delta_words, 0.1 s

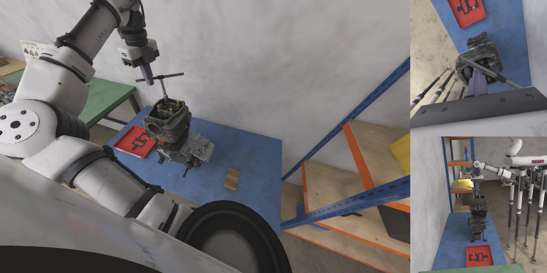R -204 255 480, 0 100 1, 50 0 86, 0. Base. Head 21 50. Camera 795, 0 77 64, 100 0 0

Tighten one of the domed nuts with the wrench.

R right 0 tipaway 0 B500500500 E501500
